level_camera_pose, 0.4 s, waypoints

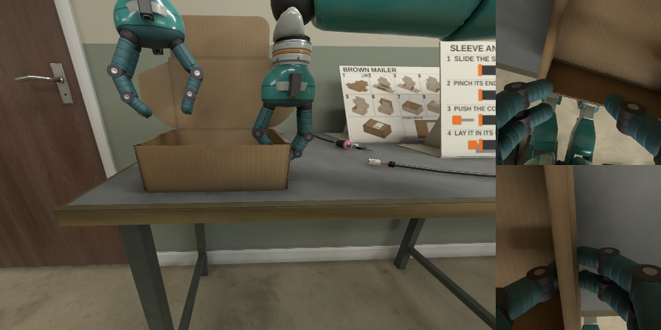R 65 96 320, -1 100 0, 100 1 3, 3, tips 0 -16 143, 12 5 145, -12 5 145. L -128 7 290, 10 98 -18, 95 -4 32, 44, tips 0 31 146, 12 -29 146, -12 -30 146. Base. Head -4 20. Camera 942, 0 34 94, 100 0 0
R516524330499600500600501503003t500500500i500500500m500500500 L468502322510598482595496532044t500500500i500500500m500500500 B500500500 E500500

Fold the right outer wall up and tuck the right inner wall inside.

R517525330499600500600501503001t500520491i500481490m500478488 L471499320543586474576481562044m500500501 E501500
